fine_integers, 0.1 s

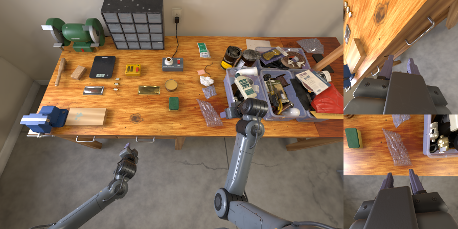R 458 -335 344, 29 4 -96, 1 -100 -4, 45. L 397 210 170, 62 10 -78, -68 -42 -60, 40. Base. Head -8 67. Camera 218 -9 1020, 39 -6 -92, -15 -99 0
45839,-33534,34437,-30648,-8,-4589,4540,39725,20973,17035,-22289,13570,-7008,4016,0,0,0,-1482,11693

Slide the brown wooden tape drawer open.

45887,-38519,34922,-30736,96,-4995,4540,38645,19334,15727,-20730,14810,-7677,4016,-2,16,-1,-1456,11694
